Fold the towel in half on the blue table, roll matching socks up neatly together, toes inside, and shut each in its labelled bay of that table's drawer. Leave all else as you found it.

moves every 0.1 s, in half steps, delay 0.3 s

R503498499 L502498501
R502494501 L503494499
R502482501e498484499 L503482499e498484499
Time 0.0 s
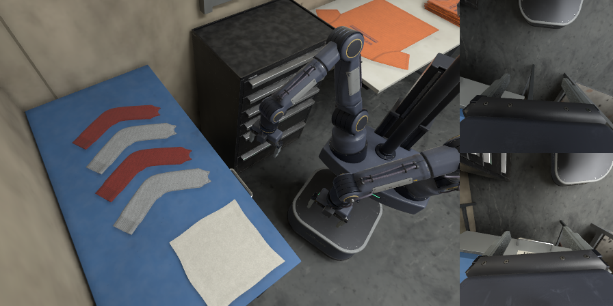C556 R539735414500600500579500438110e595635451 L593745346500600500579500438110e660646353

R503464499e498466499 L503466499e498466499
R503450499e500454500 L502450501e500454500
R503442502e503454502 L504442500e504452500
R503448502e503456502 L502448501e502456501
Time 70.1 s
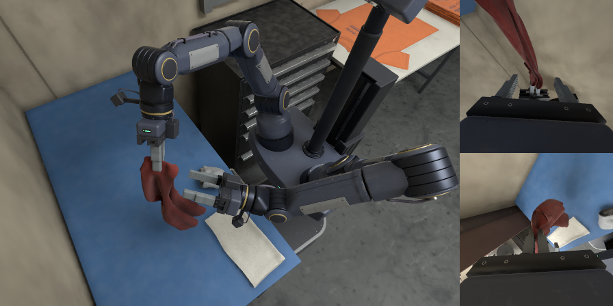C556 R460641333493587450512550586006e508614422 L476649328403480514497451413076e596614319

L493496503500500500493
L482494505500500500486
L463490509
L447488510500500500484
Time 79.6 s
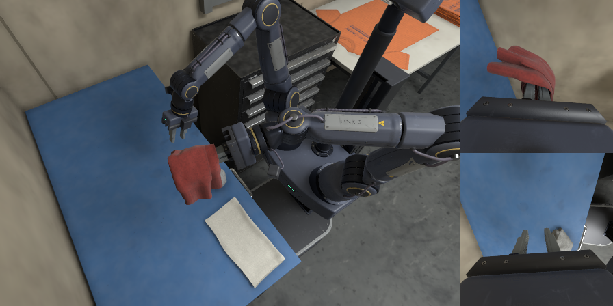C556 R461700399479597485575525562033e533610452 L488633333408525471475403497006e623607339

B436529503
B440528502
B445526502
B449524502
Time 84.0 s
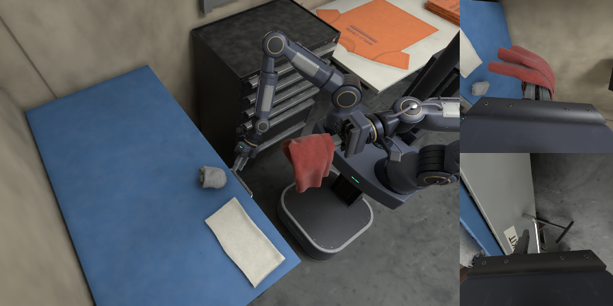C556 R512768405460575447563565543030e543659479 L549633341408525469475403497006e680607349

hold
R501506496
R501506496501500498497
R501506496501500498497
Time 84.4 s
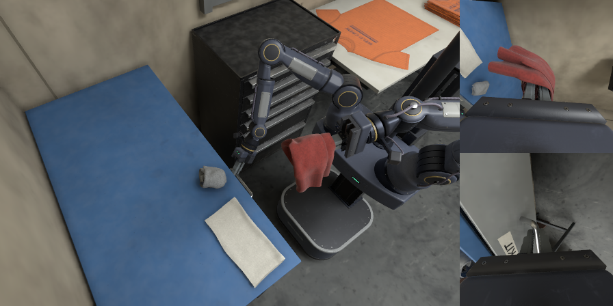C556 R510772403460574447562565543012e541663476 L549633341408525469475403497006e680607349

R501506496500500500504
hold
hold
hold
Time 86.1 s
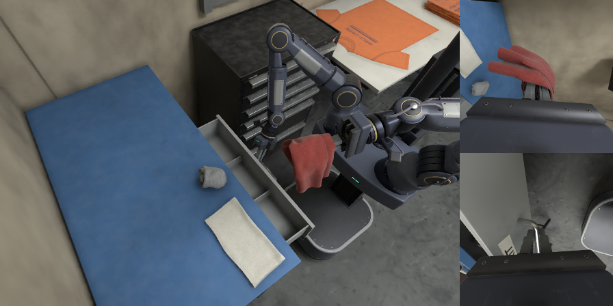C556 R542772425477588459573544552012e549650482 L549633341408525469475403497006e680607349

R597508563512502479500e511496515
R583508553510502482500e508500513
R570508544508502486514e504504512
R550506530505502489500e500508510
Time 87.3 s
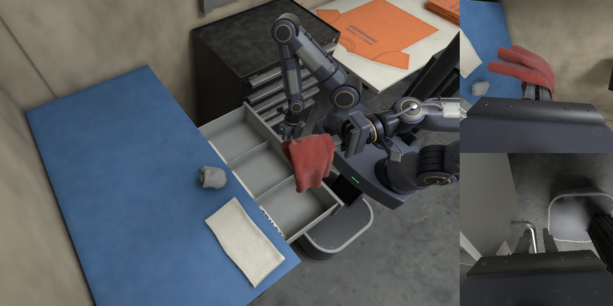C556 R572773446495596471580521556027e554647488 L549633341408525469475403497006e680607349

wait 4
R504486505501500498500 L500514503
R506470509502500497507 L498534506499498502500
R503442517503502495500 L494566513496494502500
R502418521505500493517 L489592516496494502500
R498396523506500495500 L485614521495492504500
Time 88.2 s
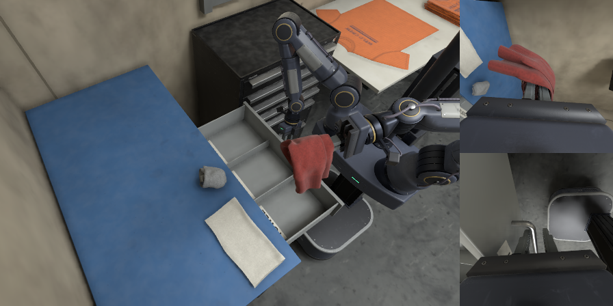C556 R572772446496596471580521556026e554646488 L549635342408525469475403497006e680607349

R493384520507498493525 L483628520495492504500
R480388501507492493500 L481630523495492504500
R463396479511486495508 L483630525495492504500
R447412451510478500500 L484622523495492504500
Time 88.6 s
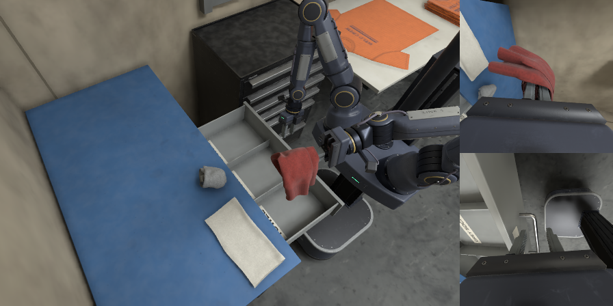C556 R572752451500597476581514557052e581619483 L545658346410522463477403499006e665607353

R434424430512474504509 L486608520495492504500e387536536
R426430417512470504500 L489578516
R423430412513470506508 L493552510497496500500
R425432416511470505500 L499522502
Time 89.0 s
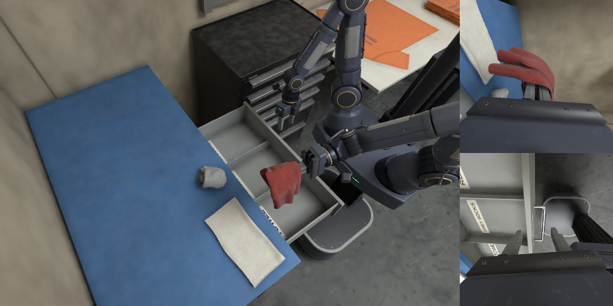C556 R564735445504598482574509566067e597611477 L542681349411519458479402501006e646611357

R427432415511470505506 L503506502
R430432412511468505500
R436434409510466507504 L503498500
R448432400505462506500
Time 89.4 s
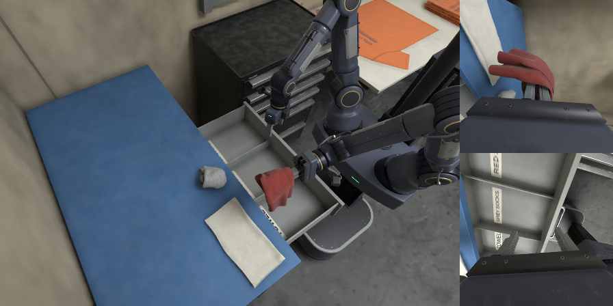C556 R548721428503600492558504581083e591612476 L540691351412518456480402502006e634616362

R466434396500458503504
R478432387496452502500
R486432383493448500504
R492434382493448500500
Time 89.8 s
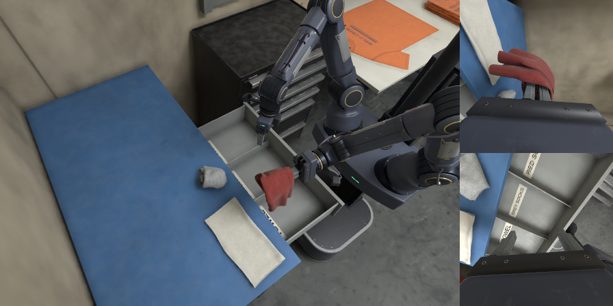C556 R535707409500600499536501593091e578617470 L540691351412518456479402501006e634616362

R493434381493448500503
R494436383492450501500
R497438381493450500500
R507458388499456502500
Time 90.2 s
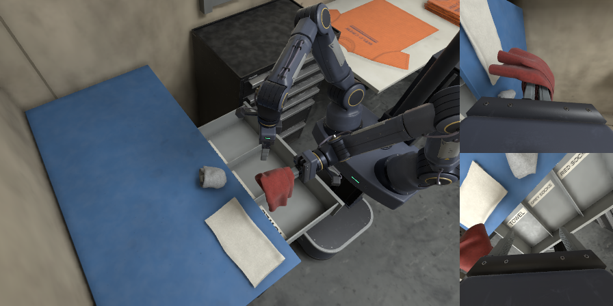C556 R532693385502600495501505600098e567622459 L540691351412518456479402501006e634616362

R517480392504460505490
R525510408509470509500
R528538432510480507486
R519558462507490505500
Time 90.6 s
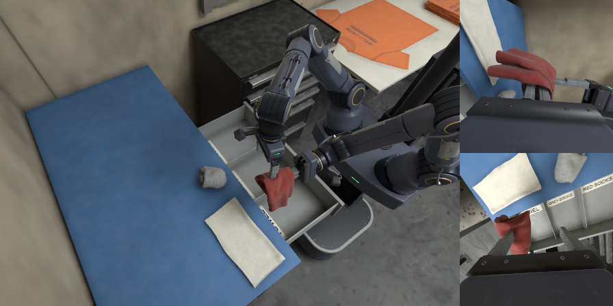C556 R532683362504600494468507594098e559629441 L540691351412518456479402501006e634616362

R508562486502496504500
R503552500
R503534502500500500490
R502516501500500500490
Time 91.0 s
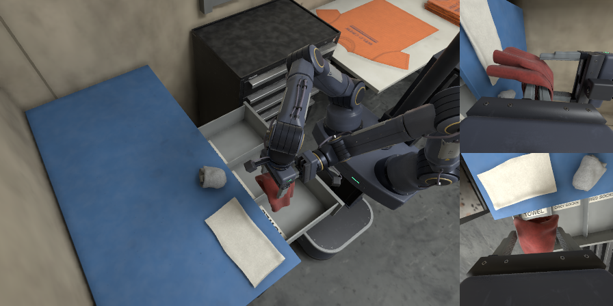C556 R536691349501600500455500589084e559635424 L540691351412518456479402501006e634616362

R503508500500500500490
R503502500500500500490
R502502501500500500490
R502502501
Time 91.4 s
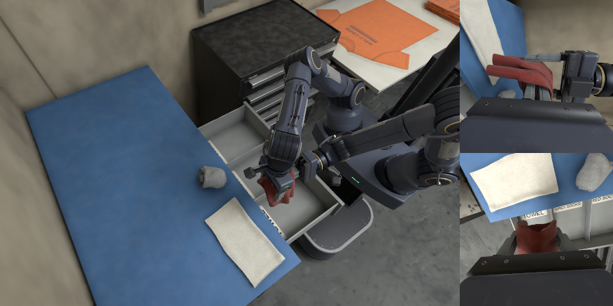C556 R536698349500600500455500589074e558637424 L540691351412518456479402501006e634616362

R502502501500500500490
R502500501500500500490
R502500501500500500490
R503502500500500500490
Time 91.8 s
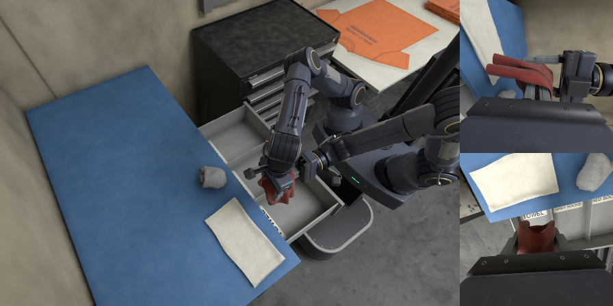C556 R536698349500600500455500589064e558637424 L540691351412518456479402501006e634616362

R503502500500500500490 L502498501499500502510
R502502501500500500490 L503498502499500502507
R503500502499500502490
R503500502499500502490
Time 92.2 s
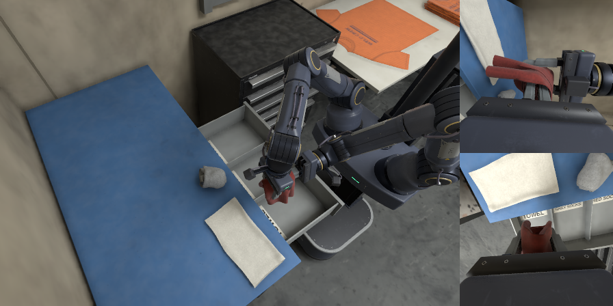C556 R536699349500600500455500589045e557637424 L540691351412518456479402501006e634616362

R502500501500500500490
R503500500500500500490 L503498500500500500500
R503500500500500500490
R504498501500500500490
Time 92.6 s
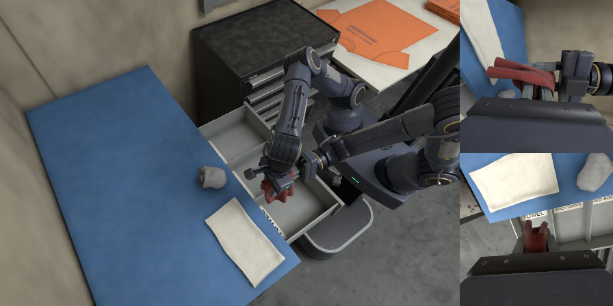C556 R536699349499600500455500589028e557637425 L540691352412517456480402502012e634616362

R503498502500500500490
R503500502500500500490
R503500502500500500490
R503500502502500501490
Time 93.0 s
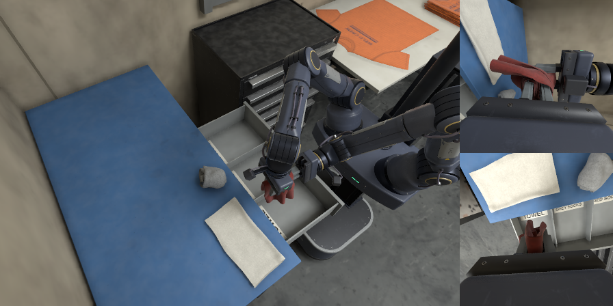C556 R536699349500600500455500589021e557637424 L541691352412518456480402501012e634616362

R503498502502500501491
hold
hold
hold
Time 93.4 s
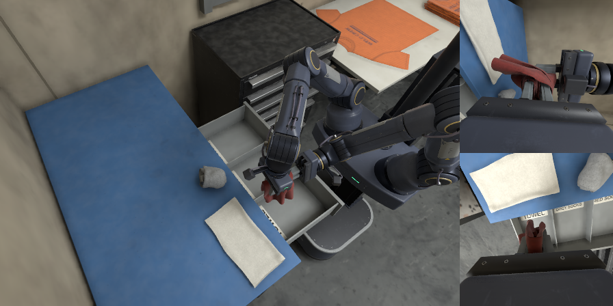C556 R536699349500600500455500589019e557637424 L541691352412518456480402501012e634616362

hold
R497502498 L507496500
R487504494 L517494504
R470506487500500500491 L531492515
R458506483499500502492 L545490519
R447510492499500502492 L557484513
R440512512502500501493 L563474493
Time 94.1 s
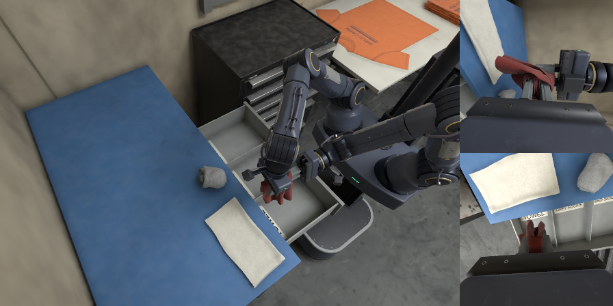C556 R534700348500600500455500589016e557639422 L542690352412517456480402502013e636615362

R440516551503498502493 L567462464502498497500
R448522585505496503493e474496562 L563450437505496493500
R459528615507494505500e476482590 L554438416509492484500
R472532624508492506500 L539436405513488478500
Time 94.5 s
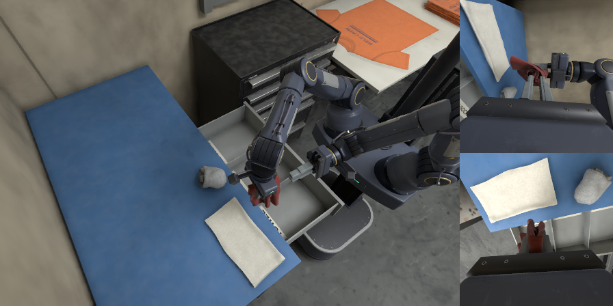C556 R524702347500600500455500589014e555643419 L552687354412517456480402502013e643611361

R479536632510490507500 L527434402517484473500
R483538629513490506500 L520440409517486473500
R480538630513490506500 L511450432513490478500
R480538630513490506500 L509466452509492484500
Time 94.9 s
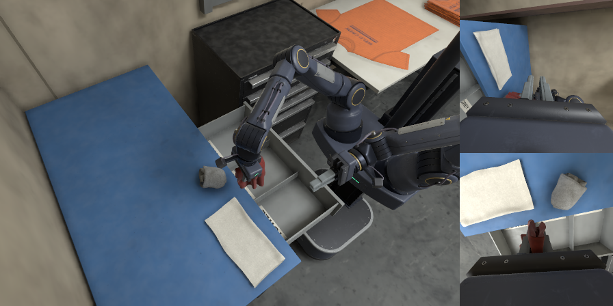C556 R514709371496600505451494587014e551638440 L564674335418531452468405493013e674607350

R478540629513492506500 L506484477504496491500
R477544628514494508500
R474544625513496509500 L503498500
R472546624513498509500
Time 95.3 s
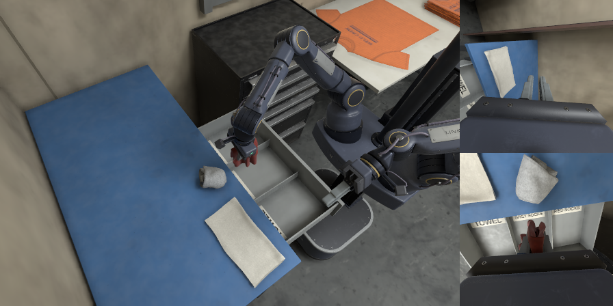C556 R510717398491599513445485582014e554634456 L565665322427546450456412482013e681608348

R470548630513500509500e506504548
R470548628515500510500
R470548628515500510500
R470548623515500510500
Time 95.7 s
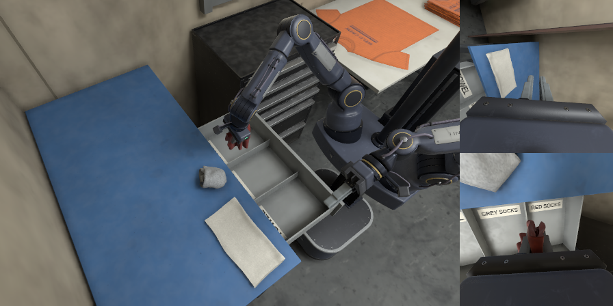C556 R505726420486597520444476579014e556632463 L566665322428547450455412482013e681608348

R473552615515500510500
R476556598514500512500
R484570569515500513500
R491584540518500513500
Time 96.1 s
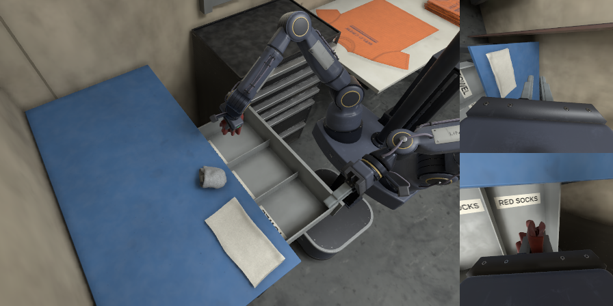C556 R498736446480593529446464577014e556634471 L566665322428547450455412482013e681608348

R497590515518500513500e449562472
R502590501515500513500
R510582490512500511500
R515566479508500506500
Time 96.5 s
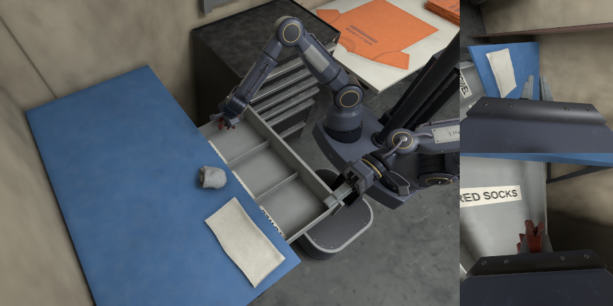C556 R494751462473588539450453572014e551641472 L566665322428547450455412482013e681608348

R521550470505500503500
R526538467
R530528465
R527520465
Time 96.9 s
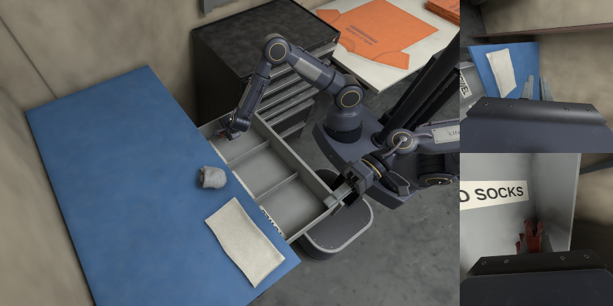C556 R496768461468583546453444568014e542653465 L565665322428547450455412482013e681608348

R519512472
R515508479500500500536
R510496485
R506486487e502496501
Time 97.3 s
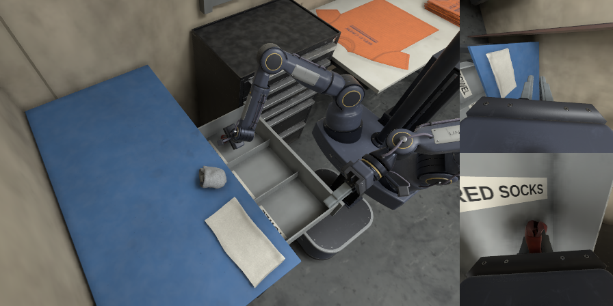C556 R501775453467582547453443568014e539659458 L566665322428547450455412482013e681608348

R501486491
hold
hold
R502498501
